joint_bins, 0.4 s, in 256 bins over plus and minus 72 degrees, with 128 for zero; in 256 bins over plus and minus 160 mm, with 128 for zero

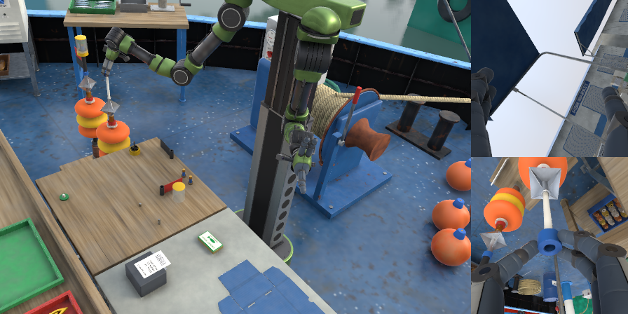R joints 51 28 87 -34 -89 -100, 439 -737 1169, 29 -20 -94, 65 76 3, 19, tips 0 -20 144, 12 18 146, -12 15 146. L joints 44 -20 141 1 -35 -1, 403 522 1431, 59 55 59, 43 40 -81, 126, tips 0 75 145, 12 -74 147, -12 -74 147. Torso joints 838. Base. Camera 1210 1039 2178, -55 -56 -63, -76 64 10

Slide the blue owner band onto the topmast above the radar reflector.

128 124 116 127 141 137 7 128 128 128 128 128 128 128 128 128 128 128 128 128 128 128 255 128 128 128 128 128 128 128 128 128 128 128 128 128
